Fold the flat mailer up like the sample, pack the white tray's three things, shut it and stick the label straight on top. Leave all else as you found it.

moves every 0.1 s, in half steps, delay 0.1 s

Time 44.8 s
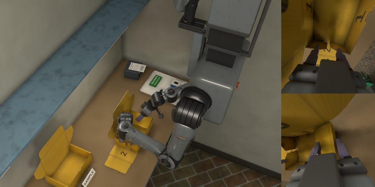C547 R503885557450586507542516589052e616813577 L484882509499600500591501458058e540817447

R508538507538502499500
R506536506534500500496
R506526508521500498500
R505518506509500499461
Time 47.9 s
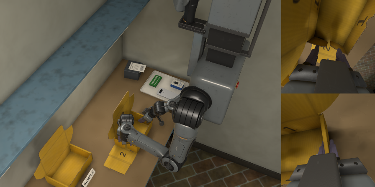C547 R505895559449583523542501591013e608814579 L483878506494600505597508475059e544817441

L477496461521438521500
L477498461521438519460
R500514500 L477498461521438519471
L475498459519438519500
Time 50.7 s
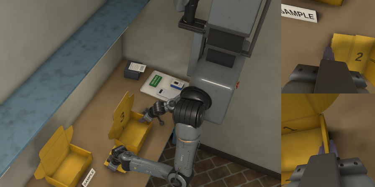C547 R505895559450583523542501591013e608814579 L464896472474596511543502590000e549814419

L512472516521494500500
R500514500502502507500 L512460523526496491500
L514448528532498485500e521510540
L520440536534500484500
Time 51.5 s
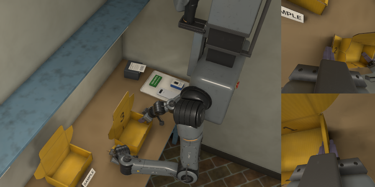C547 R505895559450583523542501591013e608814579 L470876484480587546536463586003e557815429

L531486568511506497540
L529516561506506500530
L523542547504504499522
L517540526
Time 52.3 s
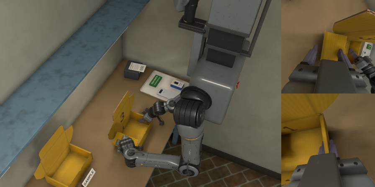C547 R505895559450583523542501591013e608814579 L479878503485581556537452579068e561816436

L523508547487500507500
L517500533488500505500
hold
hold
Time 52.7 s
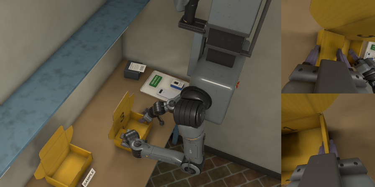C547 R505895559450583523542501591013e608814579 L483880513482585550539459583061e565816438

hold
hold
hold
L501510496488496513494
L502518494478494524492
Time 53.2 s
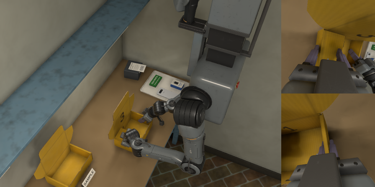C547 R505895559450584523542501591013e608814579 L483880513481585549539461583061e565815436

L504526493477494526500
L502530492477496526500
L502534492476498528495
L502536492475498528490
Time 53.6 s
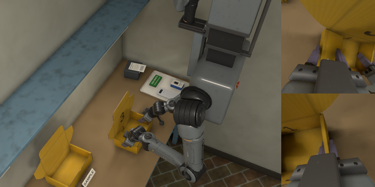C547 R505895559450584523542501591013e608814579 L483884513464587535541481589053e562815428

L501538490475498528500
L501536490477500526495
L499528489484500516500
L500520494494500505461
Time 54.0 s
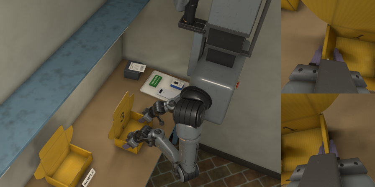C547 R505895559450584523542501591013e608814579 L483891511446582520541505591039e555816429

L500512494497500501500
L500510492
L502512494
L504512499
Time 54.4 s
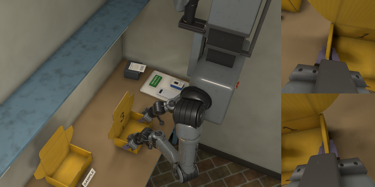C547 R505895559450584523542500591013e608813579 L482893508445581520542506591015e555815427

L504512499494498500500
L504512499496498499500
L504512499501498498500
L505512497503500497500
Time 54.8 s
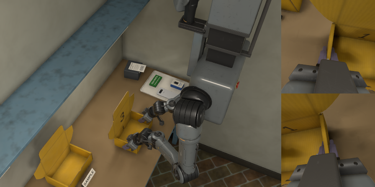C547 R505895559450584523542500591013e608814579 L482893508445581521542505591014e555815427

L503510497503498497500
L503510497505498497500
hold
L503512497501500498500
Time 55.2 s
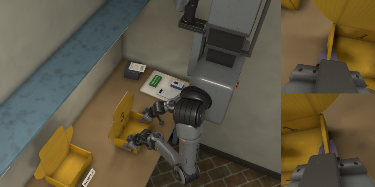C547 R505895559450584523542500591013e608814579 L482893509447581524542500591013e556815426

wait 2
L503520497501500498505
L504528499
L504536499
L504542499
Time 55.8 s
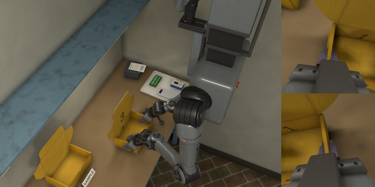C547 R505895559450584523542500591013e608813579 L482893509447581524541500591013e556815426

L505542497501500498505
L504538499
hold
R503500499500500500500 L503500499500500500500
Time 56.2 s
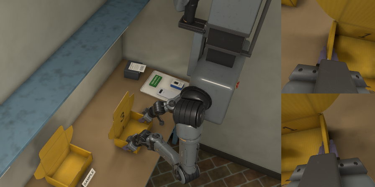C547 R505895559450584523542500591013e608813579 L482895509449583524541499591014e556815427

hold
L499500502
hold
hold
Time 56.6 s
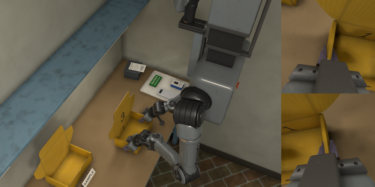C547 R506895559450584523542500591013e608814579 L482895508449583524541499591014e556815427

L499500502501500503490
R500500500500500500527 L499500502501500503527
hold
hold
hold
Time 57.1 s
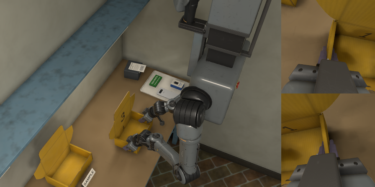C547 R506895559450583523542500591013e608814579 L482895508449583524542499591013e556815427

hold
L500504500
hold
hold
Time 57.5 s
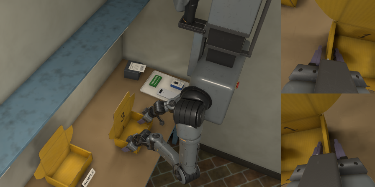C547 R506895559450584523542500591040e608814579 L482894509449582524542499591041e556815427

R500492500 L501494498
R500444500 L501446498
R505398506499500497540 L497396495500502500520
R525402529493502489540 L482392476494518500500
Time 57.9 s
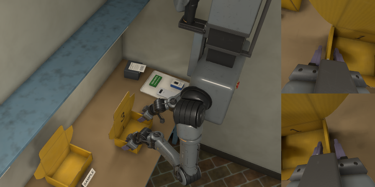C547 R506886559450584522542500591040e609813581 L482886508449582524542499591041e557815425

R544430554490504480540 L464414453489536503500
R555464565489504476540 L455442438486546504500
R558490570489502476540 L452466433486550504500
R563508579489502476531 L444476437493546510500
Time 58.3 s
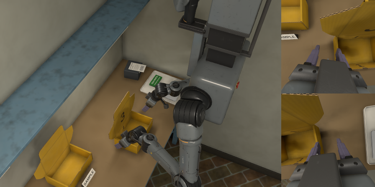C547 R516873571464592517544501590064e622811582 L474869498455584531565508576061e554810411

R569520587488504477500 L433476452512536521500
R576528593490504478500 L428476475533522527500
R578530593492502479500 L435478501549502530500
R576530597491502481500 L440480519557488531500
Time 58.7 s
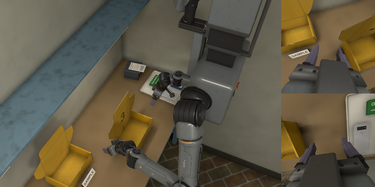C547 R531878589481598509546501589088e626814556 L460864489450570552578511561061e551806402

R576530597491504481500 L443480522561484532500
R569528589493504483500 L453482515550486528500
R556524576494502486500 L477490507525492514500
R544518562495502488500
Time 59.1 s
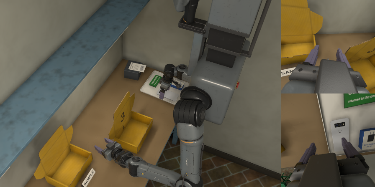C547 R548885609494600502547501588088e614816548 L449860493434534566571500571061e555809408

R529512542499502491500
R518506524500500494500
R510502514 L502502501
R505500506
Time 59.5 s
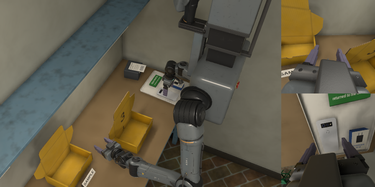C547 R554887617500600500548500588088e610817553 L449860493433533566570500571061e556809409

R501500503
hold
hold
hold
R500532500500500500497
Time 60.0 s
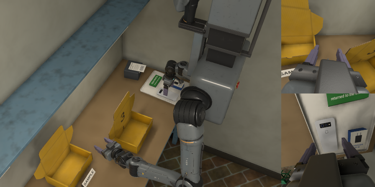C547 R554887617500600500548500588088e610817553 L449860493433533566570500571061e556809409

R500560500
R504550501
R502526501
R498514499500500500496
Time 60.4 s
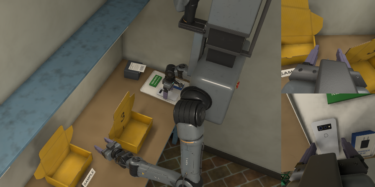C547 R554896618500600500548500588085e614816558 L449860493433534566570500571061e556809409

R498510499
R500506500
R500502500
hold
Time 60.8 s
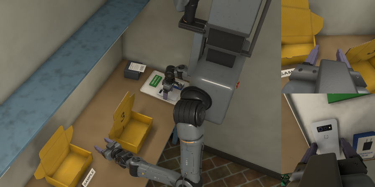C547 R554898617500600500548500588082e614816560 L449860493433533566570500571061e556809409

R499500502500500500497
hold
R500500500500500500497
hold
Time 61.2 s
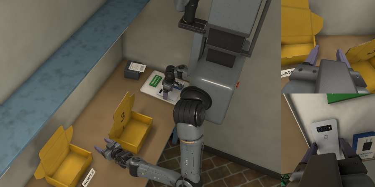C547 R554898618500600500548500588076e614816560 L449860493433533566570500571061e556809409

R500500500500500500497
R500500500
R500500500500500500497
hold
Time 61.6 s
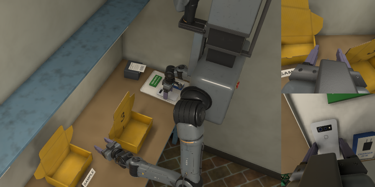C547 R554898618500600500548500588070e614816560 L449860493433533566570500571061e556809409

R500500500500500500497
hold
R500498500
R500488500
R500472500
R498444499
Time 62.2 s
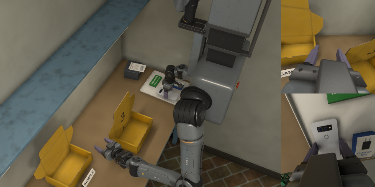C547 R554895618500600500548500588070e614816558 L449860493433533566570500571061e556809409

R498424499
R500446500
R500482500
hold
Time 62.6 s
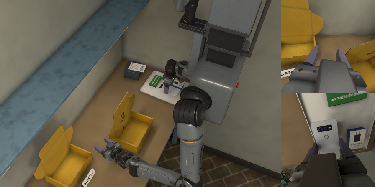C547 R554885617500600500548500588070e609817552 L449860493433533566570500571061e556809409

hold
R470490461500526500500
R439478420500550500500
R427476400500556500500
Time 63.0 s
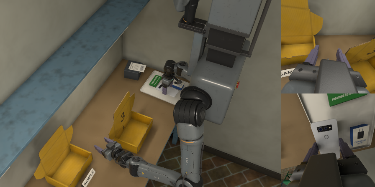C547 R550883612500600500559500581070e610817550 L449860493433533566570500571061e556809409

R431478405500556500500
R432476410500558500500
R431476407499558502500
R429478405499556502500
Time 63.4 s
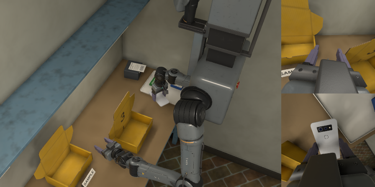C547 R534878590501600500588499548070e613816548 L449860493433534566570500571061e556809409

R431480405500554500500
R431486405500550500500
R432494401499546502500
R435498400497544501500
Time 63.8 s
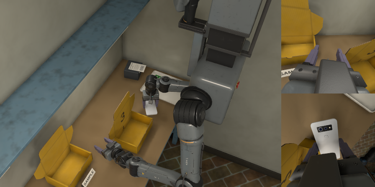C547 R519875569501600500600499509070e609817554 L449860493433533566570500571061e556809409

R435500400498542499500
R432502401500542500500
R434506404499542502500
R440524410499536502500
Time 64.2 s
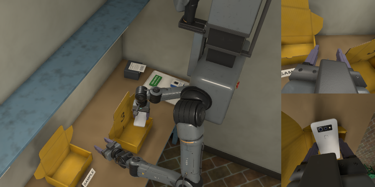C547 R504875547500600500597500476070e596817556 L449860493433533566570500571061e556809409

R451550424500530500500
R471582453500520500500e456488465
R489600482e474490475
R503580499
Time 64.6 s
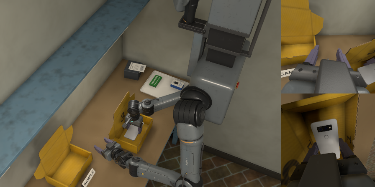C547 R495889533501600500591500457070e582815549 L449860493433533566570500571061e556809409

R501542503
R499518502
hold
hold
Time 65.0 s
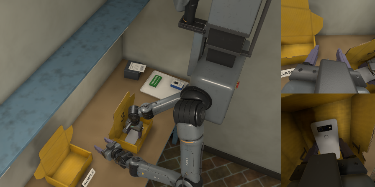C547 R496898533500600500591500458070e580814546 L449860493433533566570500571061e556809409

hold
R500500500500500500511
hold
hold
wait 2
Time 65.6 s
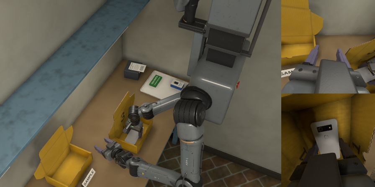C547 R496898533500600500591500458078e580814546 L449860493433533566570500571061e556809409

hold
R500492500
R500476500
R501446503
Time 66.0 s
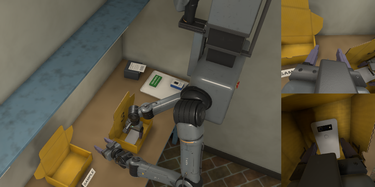C547 R496897533500600500591500458081e580814546 L449860493433533566570500571061e556809409

R503408505
R516398524501502498488
R537418556503502497500
R557452585506500495500
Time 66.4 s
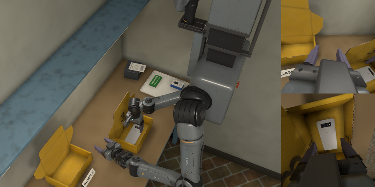C547 R497880535500600500590500457081e585815551 L449860493433533566570500571061e556809409

R566480603508502496500
R571496608508502496500
R571500608508502494500
R566502611508502494500
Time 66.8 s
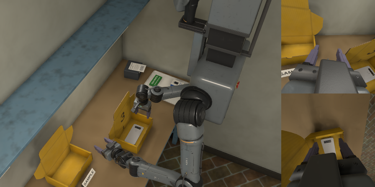C547 R510873556502600505590500456069e599817561 L449860493433533566570500571061e556809409

R561504613509502497500
R550508616509502497500
R535516622508502496500
R522520624508502496500
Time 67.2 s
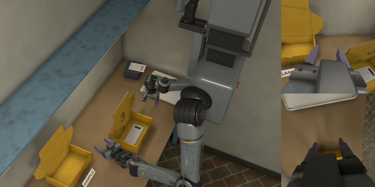C547 R524875585506599511589500455069e610816567 L449860493433534566570500571061e556809409

R520520624508502496500
R519520626508502496500
R519522626508502496500 L500500500
R518522623508502496500
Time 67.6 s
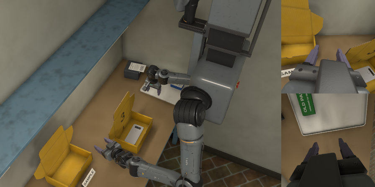C547 R529880613509598516588499453069e606816571 L449860493433534566570500571061e556809409

R518520623507502498500
R518518617507502498500
R515516599505500497500e478488543
R512512577505500497500e484488539
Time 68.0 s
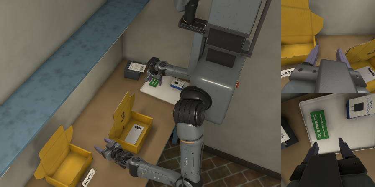C547 R533884639512597520588500452069e600814579 L449860493433533566570500571061e556809409

R509508551
R504506526
R500502513502500501500
R500500506
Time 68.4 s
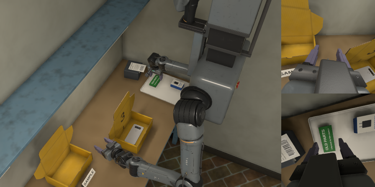C547 R534886648513597522588499452069e597812582 L449860493433533566570500571061e556809409

hold
hold
hold
R498526499
R496548501
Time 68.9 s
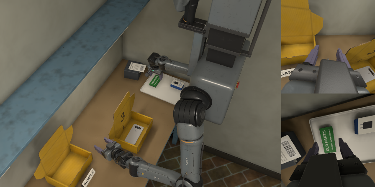C547 R534886649512597523588500452069e597812583 L449860493433533566570500571061e556809409

R496546501
R498534499
R500522500
R500512500
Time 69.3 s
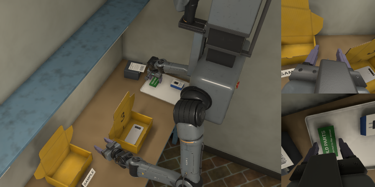C547 R534895649513597523588500452069e593812584 L449860493433533566570500571061e556809409

R500506500
hold
hold
R500500500500500500497
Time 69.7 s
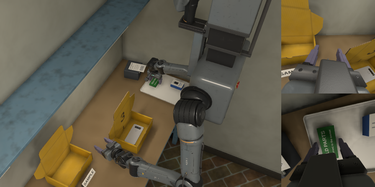C547 R534897650512597523588500452069e593812584 L449860493433533566570500571061e556809409

hold
hold
R500500500500500500497
hold
R500500500500500500497
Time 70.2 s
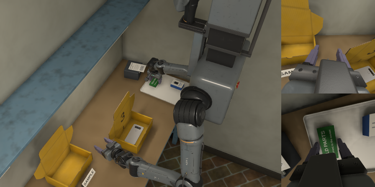C547 R534897650512597523588500452063e593812584 L449860493433533566570500571061e556809409

hold
R500500500500500500497
hold
R500500500500500500497
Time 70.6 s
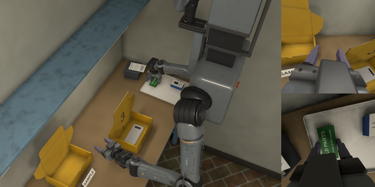C547 R534897650512597523588500452057e593812584 L449860493433533566570500571061e556809409

hold
R500500500500500500497
hold
R501500498500500500497
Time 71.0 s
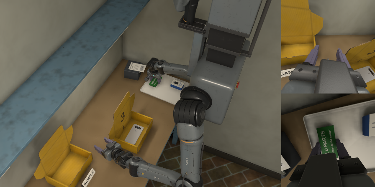C547 R534897650512597523588500452051e593812584 L449860493433533566570500571061e556809409

hold
R500500500
R500498500
R500488500
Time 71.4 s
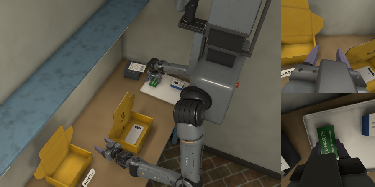C547 R534897649512597523588500452051e593812584 L449860493433533566570500571061e556809409

R500474500
R499446502
R499426502
R499448502
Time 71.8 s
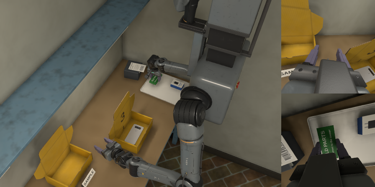C547 R534886649512597523588500452051e597812583 L449860493433533566570500571061e556809409

R500482500
hold
hold
R490494451500480500500
